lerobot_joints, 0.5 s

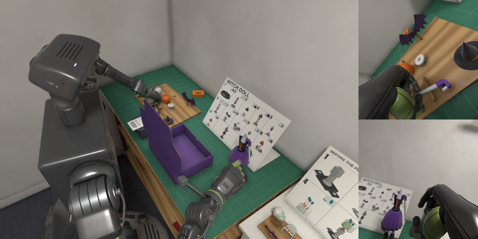R joints 5 58 -19 133 17 -24 63, 462 -159 277, 53 57 -62, 73 6 68, 11, tips 18 28 107, 18 65 108, 7 44 74, -10 40 66, -22 39 60. L joints 76 91 -117 98 31 -29 64, 365 561 35, -6 16 -98, -97 -25 2, 0, tips 18 -35 106, 19 -53 108, 7 -43 67, -10 -40 59, -21 -40 54. Torso joints 459. Base. Camera 142 -552 954, 24 70 -68, 94 -33 -1
{"right_j1.pos": 5.5, "right_j2.pos": 58.0, "right_j3.pos": -18.5, "right_j4.pos": 132.6, "right_j5.pos": 16.8, "right_j6.pos": -24.0, "right_j7.pos": 63.4, "right_grip.pos": 12, "right_thumb_x.pos": 17.7, "right_thumb_y.pos": 28.4, "right_thumb_z.pos": 106.5, "right_index_x.pos": 17.7, "right_index_y.pos": 65.1, "right_index_z.pos": 107.9, "right_middle_x.pos": 6.6, "right_middle_y.pos": 43.9, "right_middle_z.pos": 74.0, "right_ring_x.pos": -10.1, "right_ring_y.pos": 40.1, "right_ring_z.pos": 65.8, "right_little_x.pos": -21.6, "right_little_y.pos": 38.7, "right_little_z.pos": 59.6, "left_j1.pos": 75.9, "left_j2.pos": 90.6, "left_j3.pos": -117.2, "left_j4.pos": 98.5, "left_j5.pos": 31.1, "left_j6.pos": -28.5, "left_j7.pos": 63.7, "left_grip.pos": 0, "left_thumb_x.pos": 17.6, "left_thumb_y.pos": -35.3, "left_thumb_z.pos": 106.2, "left_index_x.pos": 19.2, "left_index_y.pos": -52.9, "left_index_z.pos": 107.8, "left_middle_x.pos": 6.6, "left_middle_y.pos": -43.3, "left_middle_z.pos": 66.7, "left_ring_x.pos": -9.7, "left_ring_y.pos": -40.1, "left_ring_z.pos": 59.3, "left_little_x.pos": -21.1, "left_little_y.pos": -39.6, "left_little_z.pos": 53.9, "t1.pos": 459.2, "forward.pos": 0.0, "left.pos": 0.0, "turn_left.pos": 0.0}

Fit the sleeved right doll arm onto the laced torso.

{"right_j1.pos": 5.5, "right_j2.pos": 58.0, "right_j3.pos": -18.5, "right_j4.pos": 132.6, "right_j5.pos": 16.8, "right_j6.pos": -24.0, "right_j7.pos": 63.4, "right_grip.pos": 11, "right_thumb_x.pos": 17.7, "right_thumb_y.pos": 28.4, "right_thumb_z.pos": 106.5, "right_index_x.pos": 17.7, "right_index_y.pos": 64.9, "right_index_z.pos": 107.9, "right_middle_x.pos": 6.6, "right_middle_y.pos": 43.2, "right_middle_z.pos": 73.3, "right_ring_x.pos": -10.2, "right_ring_y.pos": 40.1, "right_ring_z.pos": 65.7, "right_little_x.pos": -21.3, "right_little_y.pos": 38.7, "right_little_z.pos": 59.7, "left_j1.pos": 77.3, "left_j2.pos": 93.7, "left_j3.pos": -113.8, "left_j4.pos": 101.4, "left_j5.pos": 37.5, "left_j6.pos": -31.4, "left_j7.pos": 55.8, "left_grip.pos": 0, "left_thumb_x.pos": 17.9, "left_thumb_y.pos": -39.2, "left_thumb_z.pos": 104.3, "left_index_x.pos": 19.4, "left_index_y.pos": -49.6, "left_index_z.pos": 106.2, "left_middle_x.pos": 6.6, "left_middle_y.pos": -44.3, "left_middle_z.pos": 64.0, "left_ring_x.pos": -9.7, "left_ring_y.pos": -40.9, "left_ring_z.pos": 58.8, "left_little_x.pos": -20.6, "left_little_y.pos": -40.3, "left_little_z.pos": 53.1, "t1.pos": 459.2, "forward.pos": -0.1, "left.pos": 0.2, "turn_left.pos": 0.0}
